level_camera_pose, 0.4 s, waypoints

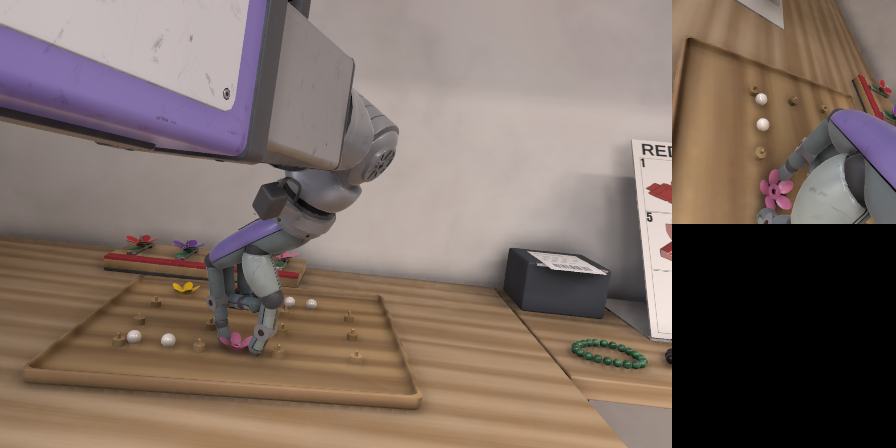R -79 204 508, 5 100 -3, -83 5 55, 12, tips 15 24 122, 15 68 123, 7 35 84, -8 31 76, -18 31 68. Base. Camera 225, 1 16 99, 100 -9 0
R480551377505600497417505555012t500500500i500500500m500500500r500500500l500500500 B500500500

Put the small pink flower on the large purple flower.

R480550377505600497417506555000t500502500i500496499m500499499r500500499l500500499
